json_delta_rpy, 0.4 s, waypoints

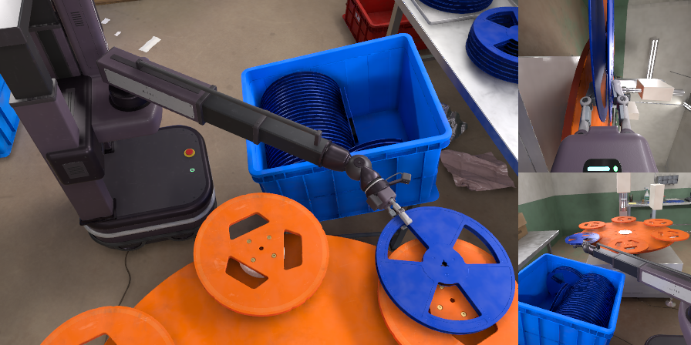R 738 -740 777, 34 -93 -12, 4 -12 99, 19. Camera 242 -1259 1809, 12 59 -80, 98 -21 -1

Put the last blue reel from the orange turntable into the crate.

{"arm": {"position": {"x": 0.0, "y": -0.1, "z": 37.2}, "rotation": {"roll": 0.7, "pitch": 0.3, "yaw": 0.0}, "grip": 0.00}}
